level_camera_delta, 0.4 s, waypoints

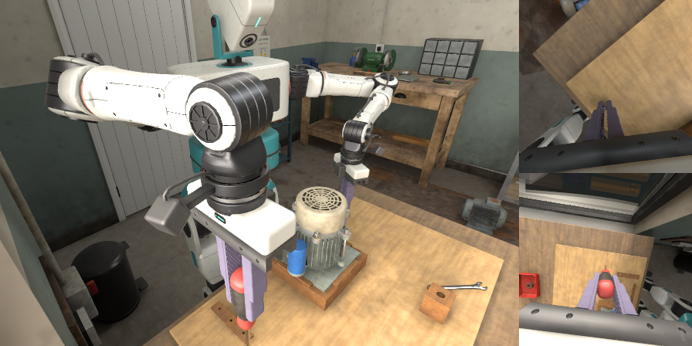R -28 337 255, 0 100 0, -71 0 71, 28. L 266 564 776, 0 100 0, 26 0 -97, 8. Base. Camera 597, -1 49 87, 100 2 0

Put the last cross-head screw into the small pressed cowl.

R500500500500500500472 L500485500500500500492 B500500500
